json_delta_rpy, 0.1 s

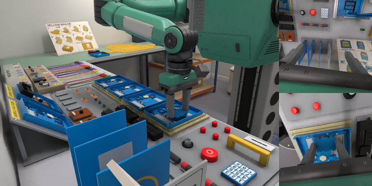R 410 101 31, 0 0 -100, 99 12 0, 50. L 545 366 293, 0 0 -100, 0 100 0, 110. Camera 755 533 307, -42 -83 -37, -88 47 -5

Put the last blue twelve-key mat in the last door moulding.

{"right": {"grip": 0.36}}
